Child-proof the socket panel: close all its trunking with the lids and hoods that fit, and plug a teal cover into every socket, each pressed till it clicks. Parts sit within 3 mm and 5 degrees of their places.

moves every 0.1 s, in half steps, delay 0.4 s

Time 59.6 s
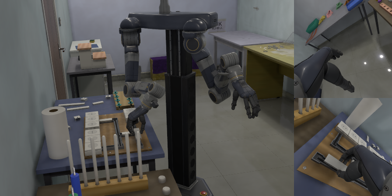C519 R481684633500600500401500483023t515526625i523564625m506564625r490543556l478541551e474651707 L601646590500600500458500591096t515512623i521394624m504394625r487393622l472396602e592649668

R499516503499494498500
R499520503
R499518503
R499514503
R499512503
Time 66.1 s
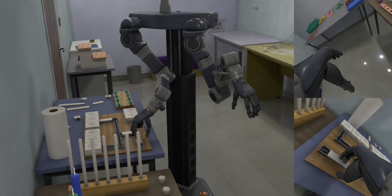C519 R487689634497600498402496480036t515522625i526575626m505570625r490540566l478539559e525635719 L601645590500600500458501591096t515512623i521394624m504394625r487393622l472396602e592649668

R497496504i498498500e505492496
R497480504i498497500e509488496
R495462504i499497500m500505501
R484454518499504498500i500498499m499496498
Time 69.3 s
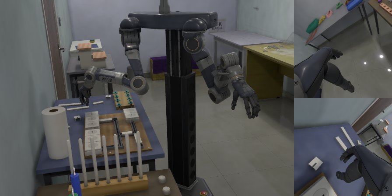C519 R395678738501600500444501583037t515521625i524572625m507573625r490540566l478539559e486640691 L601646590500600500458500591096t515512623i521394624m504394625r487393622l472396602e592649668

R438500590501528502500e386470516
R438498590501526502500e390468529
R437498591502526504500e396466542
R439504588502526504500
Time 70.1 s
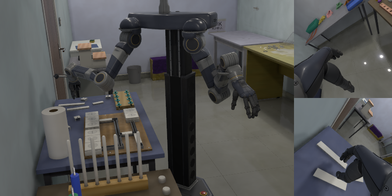C519 R369678778501600500481501598037t515521625i524572625m507573625r490540566l478539559e436634700 L600645590500600500458500591096t515512623i521394624m504394625r487393622l472396602e592649668

R500512500501502502500
hold
hold
hold
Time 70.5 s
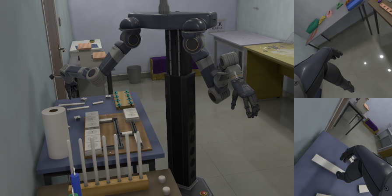C519 R361684789501600500492500600037t515521625i524572625m507573625r490540566l478539559e424631712 L600645590500600500458500591096t515512623i521394624m504394625r487393622l472396602e592649668

hold
hold
R502498499
hold
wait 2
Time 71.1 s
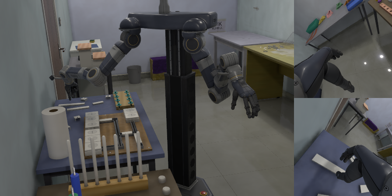C519 R361684789500600500493500600037t515521625i524572625m507573625r490540566l478539559e424631712 L600645590500600500458500591096t515512623i521394624m504394625r487393622l472396602e592649668

R503518501
R503536501
R503546501
R500546500
R503536501e503504505
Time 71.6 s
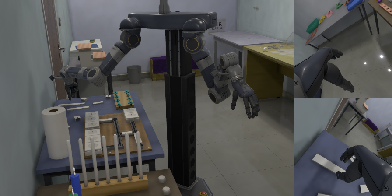C519 R361684789500600500492500600037t515521625i524572625m507573625r490540566l478539559e424631712 L600645590500600500458500591096t515512623i521394624m504394625r487393622l472396602e592649668

R503520501
R500508500
hold
hold
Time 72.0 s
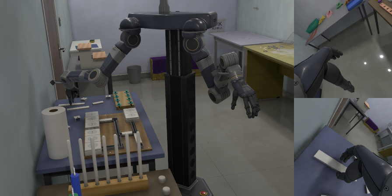C519 R361694788501600500492500600037t515521625i524572625m507573625r490540566l478539559e425633714 L600645590500600500458500591096t515512623i521394624m504394625r487393622l472396602e592649668

Rt500499500
Rt500505500i500497500m500496500
Ri500496500m500495500
R503504501i500496500m500495500
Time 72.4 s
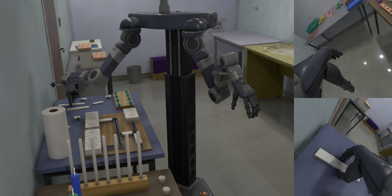C519 R361696789500600500492500600037t515521625i524572625m507573625r490540566l478539559e425633714 L601646590500600500458500591096t515512623i521394624m504394625r487393622l472396602e592649668

Rt500506499i500496500m500495500
R503504501500500500500t500506499i500496500m500495500
Rt500506500i500496500m500495500
Rt501500500i500496500m499500500
Rt500505499i500499500m499498499
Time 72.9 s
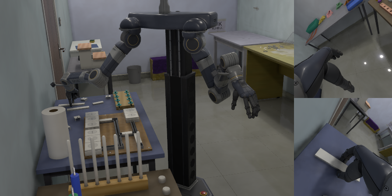C519 R361696788500600500492500600029t515524625i523568625m507567625r490540566l478539559e425633714 L601646590500600500458500591096t515512623i521394624m504394625r487393622l472396602e592649668

Rt501511497i499497499m499495498r500500498l501500498
Rt501518495i499494498m500492497r500500497
Ri499493498l501501497
Rt501517495i499492498m500491497r500500497
Rr500500497l501500498
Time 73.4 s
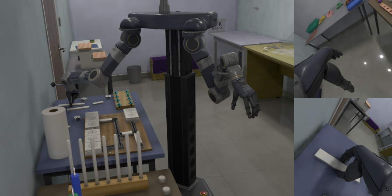C519 R361696788500600500492500600025t515525625i524565625m506565625r490540566l478539559e425633714 L601646590500600500458500591096t515512623i521394624m504394625r487393622l472396602e592649668

Rr500500497l500500498
Rr500500497l500500498
R501500502
R501482502r500501497l500501498
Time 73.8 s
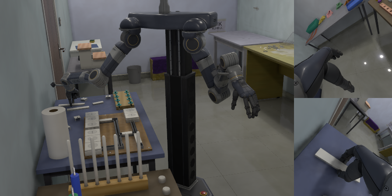C519 R361696788500600500492500600023t515527624i523565625m506565625r490540562l479540556e425633714 L600645590500600500458500591096t515512623i521394624m504394625r487393622l472396602e592649668

R504458500
R509430487500494500500
R519418469500488500500r499501498l500501498
R536436444500478500500
